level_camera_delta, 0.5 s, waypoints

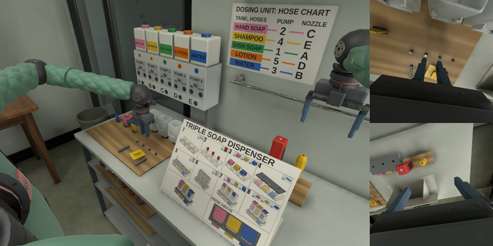R 404 318 511, 0 100 0, 73 0 -68, 110. L -195 579 855, 0 100 0, 73 0 -68, 25. Base. Camera 669, 0 52 85, 100 0 0

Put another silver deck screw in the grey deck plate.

R501501500500500500500 L483526506500500500500 B500500500
